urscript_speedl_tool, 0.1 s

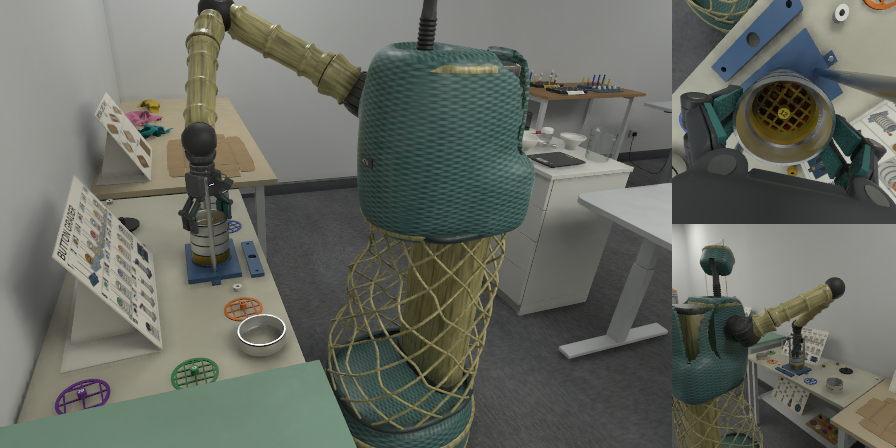R -328 571 1123, 1 100 0, -59 0 -81, 102. Base. Camera 698, 2 45 89, 100 -4 0

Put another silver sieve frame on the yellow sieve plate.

speedl(in_tool([0.003, 0.001, 0.002, 0.00, 0.00, 0.00]), a=5)
rq_move(0)
set_base([0.000, 0.000, 0.00])
